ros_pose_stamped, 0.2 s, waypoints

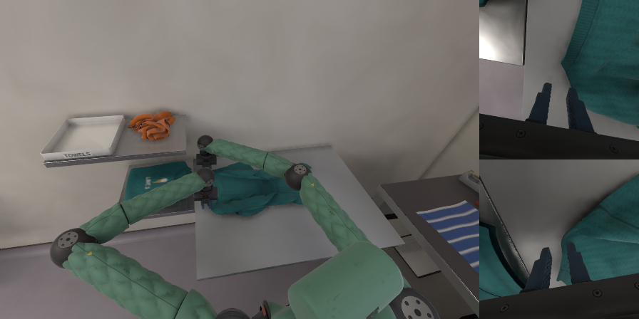R 893 330 43, 0 5 -100, 0 -100 -5, 23. L 648 332 42, 0 5 -100, 0 -100 -5, 23. Base. Camera -29 252 966, 73 -9 -67, -11 -99 2
right_pose: {position: {x: 0.8932, y: 0.3295, z: 0.0426}, orientation: {x: -1.000, y: 0.000, z: 0.000, w: 0.025}}
right_gripper: {position: 0.0233}
left_pose: {position: {x: 0.6482, y: 0.3315, z: 0.0420}, orientation: {x: -1.000, y: -0.003, z: 0.002, w: 0.025}}
left_gripper: {position: 0.0233}
base: {forward: 0.0000, left: 0.0000, turn_left: 0.000}

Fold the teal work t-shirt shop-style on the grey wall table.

right_pose: {position: {x: 0.8927, y: 0.3278, z: 0.0476}, orientation: {x: -1.000, y: 0.000, z: 0.000, w: 0.025}}
left_pose: {position: {x: 0.6489, y: 0.3302, z: 0.0471}, orientation: {x: -1.000, y: -0.003, z: -0.002, w: 0.026}}
base: {forward: 0.0000, left: -0.0001, turn_left: 0.000}
